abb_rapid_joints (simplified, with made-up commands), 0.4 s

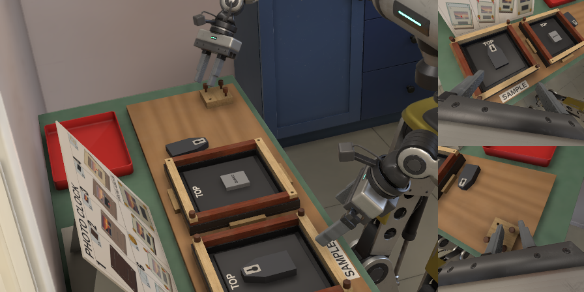R joints 99 104 -123 96 -59 39 -59, 371 -497 70, 54 31 -78, 50 -86 1, 31. L joints 9 73 -19 134 -110 55 2, 388 213 143, 45 -46 -77, -71 -71 0, 110. Torso joints 437. Base. Camera 872 1083 955, -26 -79 -55, -93 36 -8
T_ROB_R: MoveAbsJ [99.1,103.6,-123.1,96.0,-59.2,38.6,-59.1], v10, fine, tool0;
T_ROB_R: g_MoveTo 31.0;
T_ROB_L: MoveAbsJ [9.5,73.2,-18.6,133.8,-109.5,55.3,2.4], v10, fine, tool0;
T_ROB_L: g_MoveTo 110.0;
Set_torso [436.5];
Set_base [0.0,0.0,0.0];

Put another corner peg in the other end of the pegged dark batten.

T_ROB_R: MoveAbsJ [99.0,103.0,-124.4,95.5,-58.0,37.4,-60.4], v20, fine, tool0;
Set_base [0.1,0.0,0.0];
